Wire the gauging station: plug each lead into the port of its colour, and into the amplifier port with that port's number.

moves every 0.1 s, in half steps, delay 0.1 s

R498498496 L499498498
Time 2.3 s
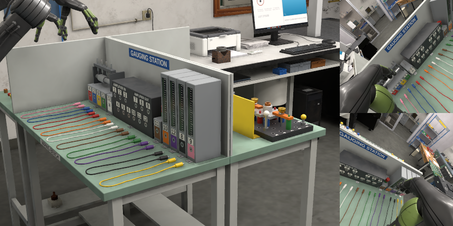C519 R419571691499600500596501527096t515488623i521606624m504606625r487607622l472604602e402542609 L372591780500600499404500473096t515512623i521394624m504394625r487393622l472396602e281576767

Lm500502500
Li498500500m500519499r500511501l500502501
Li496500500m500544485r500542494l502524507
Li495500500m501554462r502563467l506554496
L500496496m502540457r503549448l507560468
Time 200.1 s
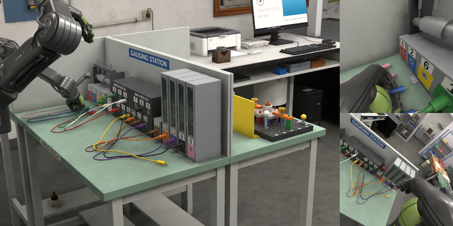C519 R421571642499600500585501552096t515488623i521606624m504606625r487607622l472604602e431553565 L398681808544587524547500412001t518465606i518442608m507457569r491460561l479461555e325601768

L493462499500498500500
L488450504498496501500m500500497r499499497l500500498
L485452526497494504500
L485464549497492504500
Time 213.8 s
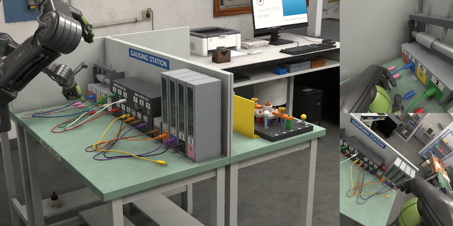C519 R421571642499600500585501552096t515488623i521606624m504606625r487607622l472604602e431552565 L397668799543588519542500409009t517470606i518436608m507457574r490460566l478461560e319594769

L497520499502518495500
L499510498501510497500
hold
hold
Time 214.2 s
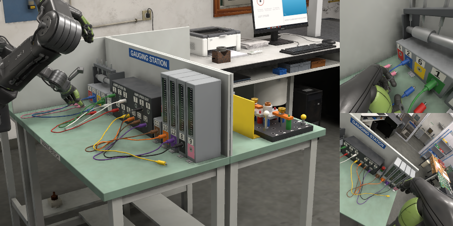C519 R421571642499600500585501552096t515488623i521606624m504606625r487607622l472604602e431552565 L397673799547587516532500405009t517470606i518436608m507457574r490460566l478461560e315597769

L518508504496494497500
L535518511494490497500
L533524512496490497500
L523524508497494499500
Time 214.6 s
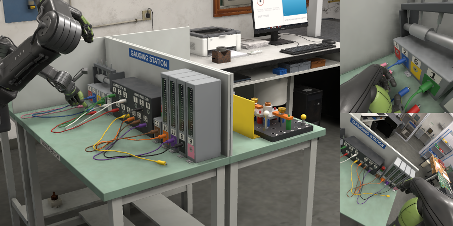C519 R421571642499600500585501552096t515488623i521606624m504606625r487607622l472604602e431552565 L402676801547587516537497407009t517470606i518436608m507457574r490460566l478461560e320598769

L511524503e530508497
L504522500
hold
L499502498
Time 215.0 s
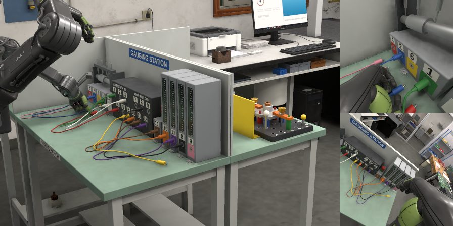C519 R421571642499600500585501552096t515488623i521606624m504606625r487607622l472604602e431553565 L404681802547587515538496408009t517470606i518436608m507457574r490460566l478461560e326600768

hold
hold
Lt500501501
L499498498t500495500i500505500
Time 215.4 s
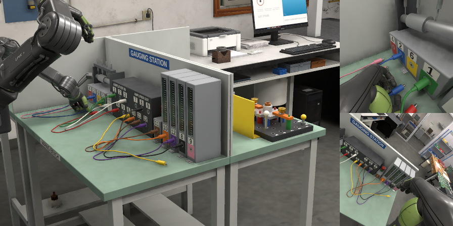C519 R421571642499600500585501552096t515488623i521606624m504606625r487607622l472604602e431553565 L404681802547587516538496408009t517470606i518436608m507457574r490460566l478461560e326600768

L499500498
Li500505500
Lt500501500i500501500
L499496498t501498498i501505498m500500499r500500499l501500499
